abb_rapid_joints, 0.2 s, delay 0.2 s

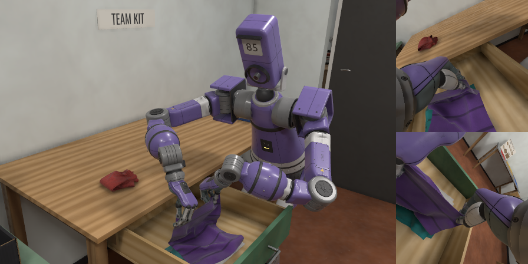R joints 109 34 -85 88 86 -55 -41, 584 -50 816, 26 -14 -96, 5 99 -13, 0, tips 18 41 125, 21 50 126, 7 46 124, -12 47 122. L joints 83 25 -60 106 82 -80 -19, 389 -38 804, -23 4 -97, 3 100 4, 0, tips 14 -49 124, 23 -54 126, 5 -52 128, -13 -47 122. Torso joints 336. Base. Camera 1351 531 1491, -78 -53 -35, -57 82 3
T_ROB_R: MoveAbsJ [109.4,33.9,-85.0,88.1,85.6,-55.1,-41.3], vmax, fine, tool0;
T_ROB_R: g_MoveTo 0.0;
T_ROB_R: Set_thumb [18.0,40.7,124.6];
T_ROB_R: Set_index [21.0,50.4,125.7];
T_ROB_R: Set_middle [6.9,45.6,124.3];
T_ROB_R: Set_ring [-12.3,47.1,121.7];
T_ROB_L: MoveAbsJ [82.6,25.4,-60.0,106.4,81.7,-79.8,-19.3], vmax, fine, tool0;
T_ROB_L: g_MoveTo 0.0;
T_ROB_L: Set_thumb [13.9,-49.4,123.7];
T_ROB_L: Set_index [22.5,-54.5,126.5];
T_ROB_L: Set_middle [4.8,-52.5,128.4];
T_ROB_L: Set_ring [-12.7,-47.3,122.0];
Set_torso [335.8];
Set_base [0.0,0.0,0.0];

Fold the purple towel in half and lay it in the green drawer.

T_ROB_R: MoveAbsJ [110.2,29.8,-88.6,86.2,81.6,-54.8,-36.5], vmax, fine, tool0;
T_ROB_R: Set_thumb [19.5,75.0,106.1];
T_ROB_R: Set_index [19.0,28.7,114.7];
T_ROB_R: Set_middle [4.7,37.2,119.5];
T_ROB_R: Set_ring [-12.3,47.0,121.7];
T_ROB_L: MoveAbsJ [79.2,29.3,-59.1,107.2,82.0,-77.4,-23.3], vmax, fine, tool0;
T_ROB_L: Set_thumb [19.4,-82.0,106.0];
T_ROB_L: Set_index [18.9,-31.2,115.3];
T_ROB_L: Set_middle [5.3,-36.6,118.9];
T_ROB_L: Set_ring [-12.5,-46.8,121.7];
Set_torso [336.8];
